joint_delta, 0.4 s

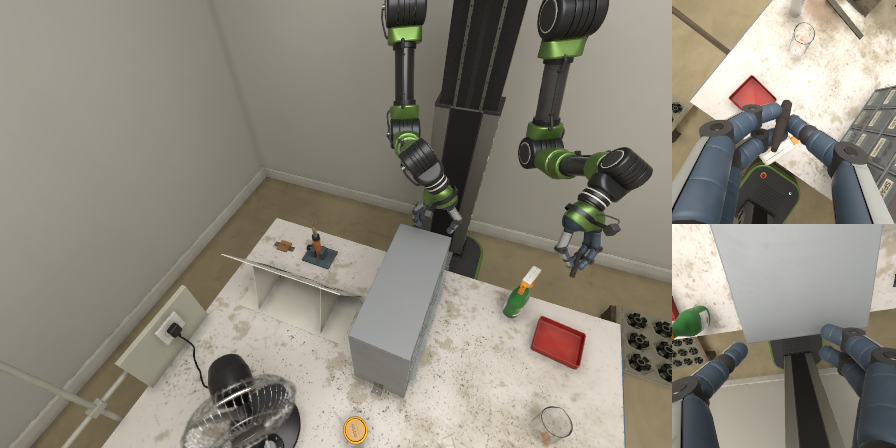R joints -23 22 98 36 -99 129, 537 42 1130, -1 -1 -100, -6 -100 1, 70, tips 0 -44 145, 12 43 146, -12 42 146. L joints 28 10 117 43 -94 101, 566 387 1163, 42 16 -89, 52 -85 9, 0, tips 0 9 146, 12 -11 147, -12 -3 144. Torso joints 804. Base. Camera 1237 142 1915, -57 -35 -74, -43 90 -10

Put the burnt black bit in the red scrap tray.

R501499502501499499501t500499500i500500500m500501500 L498499502499500501500t500494498i500512495m500500500 B505569483
